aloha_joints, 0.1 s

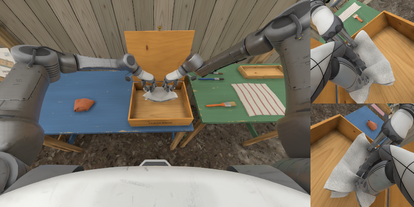R joints 97 45 -134 88 6 28 70, 622 -102 146, 0 0 -100, -2 100 0, 6, tips 17 43 133, 25 64 135, 6 66 134, -11 61 131. L joints 77 45 -96 79 -50 39 115, 619 43 146, 0 1 -100, -2 100 1, 8, tips 17 -43 133, 25 -67 135, 6 -68 135, -11 -63 131. Torso joints 797. Base. Head 0 55. Camera 130 -1 685, 57 0 -82, 0 -100 0
[1.352, 0.778, -1.679, 1.370, -0.869, 0.687, 2.011, 0.08, 0.017, -0.043, 0.133, 0.025, -0.067, 0.135, 0.006, -0.068, 0.135, -0.011, -0.063, 0.131, 1.686, 0.787, -2.335, 1.545, 0.109, 0.493, 1.214, 0.05, 0.017, 0.043, 0.133, 0.025, 0.064, 0.135, 0.006, 0.066, 0.134, -0.011, 0.061, 0.131, 0.797, 0.000, 0.000, 0.000, 0.000, 0.960]

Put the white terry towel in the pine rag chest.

[1.277, 0.722, -1.676, 1.285, -0.867, 0.663, 1.938, 0.00, 0.018, -0.059, 0.127, 0.023, -0.055, 0.131, 0.006, -0.062, 0.133, -0.011, -0.063, 0.131, 1.588, 0.742, -2.309, 1.462, 0.116, 0.480, 1.169, 0.00, 0.018, 0.059, 0.127, 0.023, 0.053, 0.131, 0.006, 0.061, 0.132, -0.011, 0.061, 0.131, 0.797, 0.000, 0.000, 0.000, 0.000, 0.960]
